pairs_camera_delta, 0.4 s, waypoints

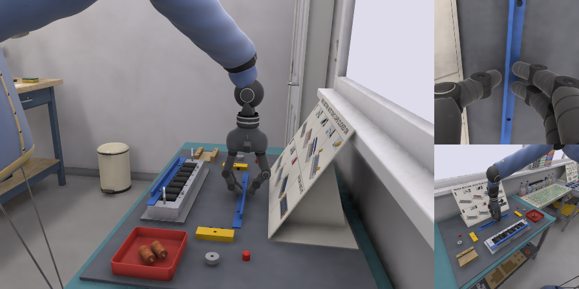R 78 120 961, -2 96 30, -99 -6 14, 13, tips 0 -19 176, 15 17 178, -15 17 178. Base. Camera 442, 1 -95 -30

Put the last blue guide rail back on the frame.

position x=+0 y=+4 z=+1 rotation rx=+0.1 ry=+0.1 rz=-0.1 grip=-1 thumb thumb_x=+0 thumb_y=+0 thumb_z=+0 index index_x=+0 index_y=+0 index_z=+0 middle middle_x=+0 middle_y=+0 middle_z=+0 | base forward=+0 left=+0 turn_left=+0.0
